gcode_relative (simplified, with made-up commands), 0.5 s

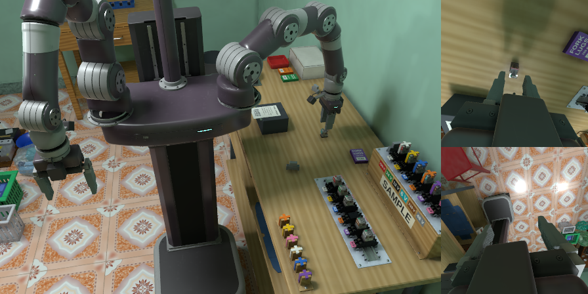R 304 -277 325, 0 0 -100, 0 -100 0, 94. L -136 584 73, 0 0 -100, 100 1 0, 39. Base. Camera 985 2 985, -75 10 -65, 16 99 -3

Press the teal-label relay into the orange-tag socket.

T2 G91 G1 X-1.8 Y-0.1 Z-35.1 A0.0 B0.1 C-0.5 S38.7
